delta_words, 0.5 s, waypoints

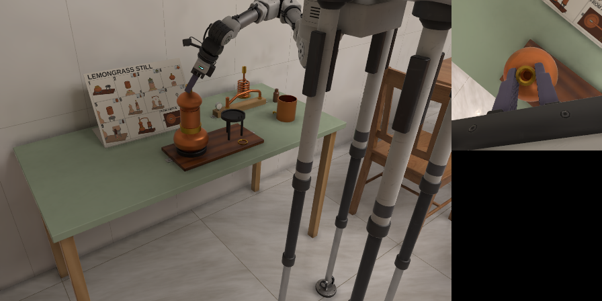R -124 498 1261, -50 87 4, 9 0 100, 23. Base. Camera 1493, 1 52 86, 100 -1 0

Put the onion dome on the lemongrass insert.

R down 12 open 40 B499500500
